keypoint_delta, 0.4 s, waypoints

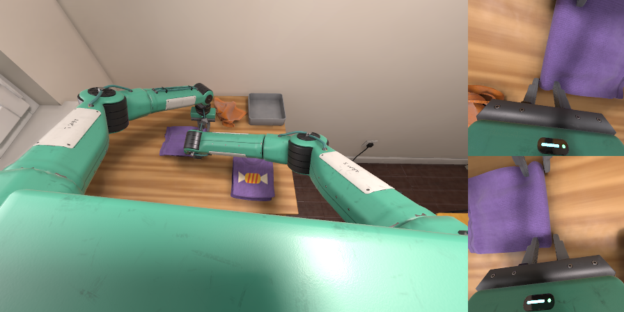R -154 734 438, -8 93 35, 100 8 0, 31. L -150 736 584, -9 99 -6, -100 -9 0, 31. Base. Head 6 60. Camera 765, 0 87 50, 100 0 0

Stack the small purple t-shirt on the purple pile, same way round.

R500508499 L501507500 B500500500
